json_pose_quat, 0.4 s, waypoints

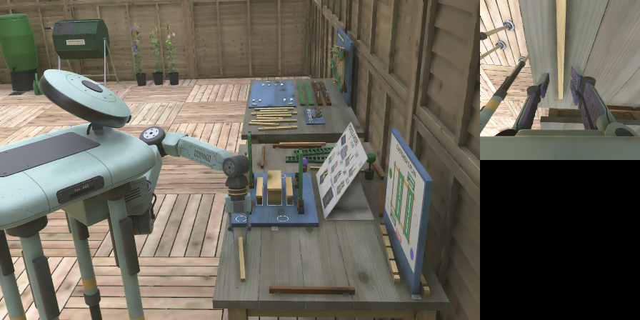R 510 -180 80, -17 -18 -97, 72 -70 0, 39. Base. Camera -473 -1183 962, 65 65 -39, 69 -72 -4
{"arm": {"position": [0.510, -0.180, 0.080], "rotation": [0.050, 0.915, 0.385, -0.112], "gripper": 0.039}, "base": [0.000, 0.000, 0.000]}

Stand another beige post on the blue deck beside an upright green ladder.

{"arm": {"position": [0.511, -0.182, 0.032], "rotation": [0.049, 0.914, 0.388, -0.112]}}
